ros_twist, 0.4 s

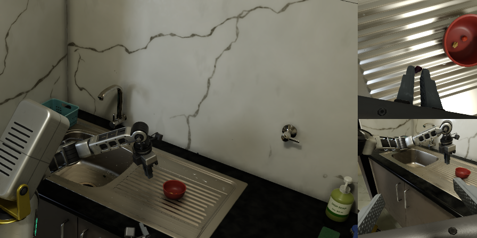R 348 -67 1080, -8 97 -22, 96 14 26, 110. L 503 437 918, 24 7 -97, 39 -92 2, 11. Camera 223 -1062 2021, 21 85 -48, 98 -19 10

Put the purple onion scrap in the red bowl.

right_twist: {linear: {x: 0.000, y: 0.000, z: 0.000}, angular: {x: 0.00, y: 0.00, z: 0.00}}
right_gripper: {position: 0.110}
left_twist: {linear: {x: 0.175, y: -0.078, z: 0.014}, angular: {x: 0.10, y: -0.14, z: -0.06}}
left_gripper: {position: 0.008}
